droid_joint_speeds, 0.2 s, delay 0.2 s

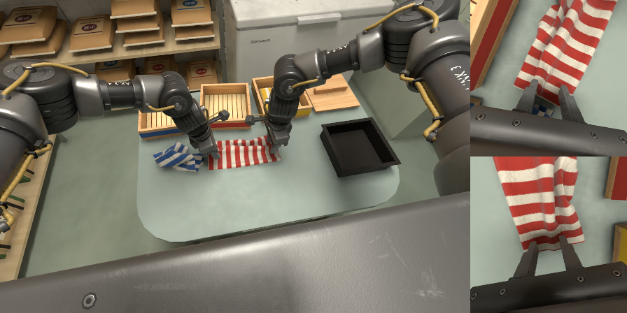R joints 87 25 -122 98 -57 -7 71, 492 -211 37, 0 0 -100, 100 1 0, 37. L joints 79 6 -110 83 -53 -6 83, 504 -14 38, 3 -26 -97, -99 -12 0, 37. Torso joints 799. Camera 115 -12 677, 48 -9 -87, -18 -98 0

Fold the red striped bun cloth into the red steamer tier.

[0.08, 0.04, 0.06, 0.00, -0.08, 0.08, 0.14, 0.66, 0.09, -0.02, 0.06, 0.03, -0.18, 0.00, 0.25, 0.67, 0.000]
